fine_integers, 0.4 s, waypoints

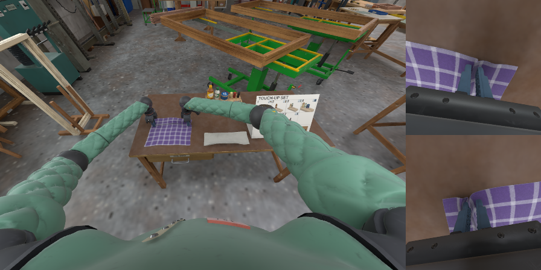R 872 76 854, 1 0 -100, -100 2 -1, 12. L 874 344 854, 1 0 -100, 100 -3 1, 10. Base. Head -3 52. Camera 141 0 1640, 61 -3 -79, -5 -100 0
87152,7611,85366,-22013,22379,-133,1226,87430,34390,85352,22475,21916,102,1047,0,0,0,-486,8993

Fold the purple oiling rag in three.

85943,7470,84966,-21955,22486,2,626,86231,34448,84952,22490,21989,-20,547,19,-7,-4,-482,8989
